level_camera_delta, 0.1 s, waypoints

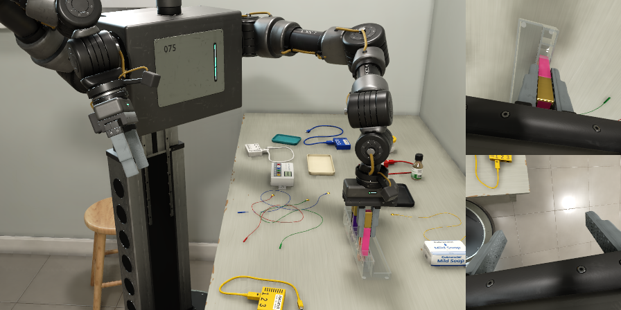R -177 378 852, 33 90 -28, 3 -30 -95, 110. L 296 622 1021, 0 100 -3, -100 0 2, 15. Camera 1500, 0 39 92, 100 1 0

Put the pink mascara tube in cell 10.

R501500500 L500513501500500500485
